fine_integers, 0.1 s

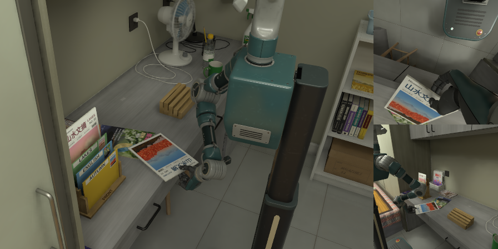R 283 -146 753, 84 -50 -18, -15 11 -98, 16, tips 15 32 124, 23 64 125, 6 62 125, -10 40 66, -21 39 59. Base. Camera -4 965 1808, 20 -79 -58, -96 -28 6
28307,-14562,75347,-9831,17663,-14516,1586,1526,3216,12359,2316,6367,12485,631,6237,12502,-996,4023,6585,-2109,3947,5898,0,0,0

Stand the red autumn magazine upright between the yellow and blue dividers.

28710,-14827,75328,-9830,17684,-14492,562,1582,3581,12261,2369,6152,12435,630,6081,12395,-997,4025,6472,-2090,3948,5704,9,-1,-1
